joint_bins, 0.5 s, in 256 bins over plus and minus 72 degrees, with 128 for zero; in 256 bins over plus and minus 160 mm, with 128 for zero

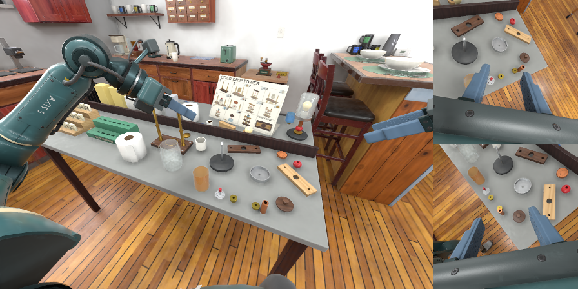R joints 74 56 -42 102 -77 84 -10, 489 -198 383, 31 63 -72, 85 -52 -9, 67. L joints 57 65 -24 121 -85 78 14, 450 225 381, 52 -55 -66, -63 -77 14, 47. Torso joints 496. Base. Head 19 36. Camera 112 28 559, 76 26 -59, 32 -95 0

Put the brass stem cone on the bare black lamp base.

125 110 107 113 95 123 140 155 131 103 99 135 91 135 153 108 128 128 128 128 128 128
